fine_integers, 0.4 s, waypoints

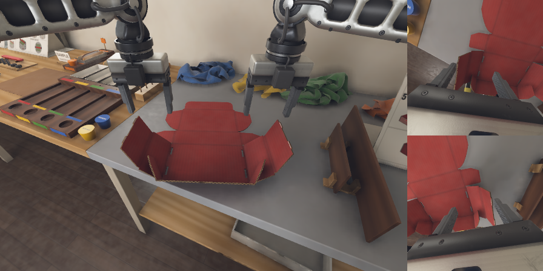R 494 -133 143, 0 1 -100, -1 -100 -1, 84. L 497 146 142, 0 -2 -100, -1 -100 2, 84. Base. Head 2 41. Camera 123 3 380, 76 3 -65, 4 -100 0
49406,-13314,14268,-31270,205,-3,8398,49746,14628,14228,31231,-146,-37,8416,0,0,0,363,7147

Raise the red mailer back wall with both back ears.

54498,-11573,9449,-31197,183,-70,10341,54896,12828,9331,31149,-137,19,10358,-3,-1,-1,356,7147
